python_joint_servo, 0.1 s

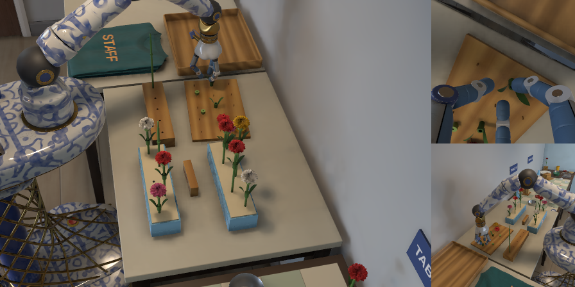R joints 1 53 6 78 -7 49 32, 618 26 62, 0 0 -100, 91 -42 0, 26, tips 0 -21 146, 18 10 146, -18 10 146. Torso joints 566. Base. Camera -184 -1195 1225, 40 57 -72, 84 -54 4
arm.servo_j([0.017, 0.932, 0.105, 1.356, -0.116, 0.862, 0.552])
arm.gripper.move(0.026)
arm.move_thumb(0.000, -0.021, 0.146)
arm.move_index(0.018, 0.010, 0.146)
arm.move_middle(-0.018, 0.010, 0.146)
torso.move(0.566)
base.move(0.000, 0.000, 0.000)

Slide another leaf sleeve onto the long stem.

arm.servo_j([0.019, 0.979, 0.102, 1.323, -0.118, 0.847, 0.546])
arm.gripper.move(0.022)
arm.move_thumb(0.000, -0.019, 0.146)
arm.move_index(0.016, 0.009, 0.146)
arm.move_middle(-0.016, 0.009, 0.146)
